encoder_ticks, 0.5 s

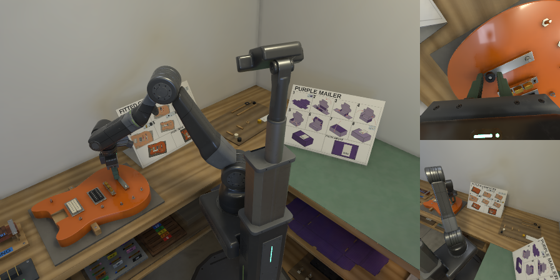R joints -62 40 81 0 59 158, 358 432 942, 0 0 -100, -99 10 0, 28. Torso joints 453. Base. Camera -783 451 1869, 75 -31 -59, -40 -91 -4
1338,2501,2974,2051,2718,3849,28,453,0,0,2048

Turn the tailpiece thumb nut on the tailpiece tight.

1336,2501,2975,2047,2719,3172,28,453,0,0,2048
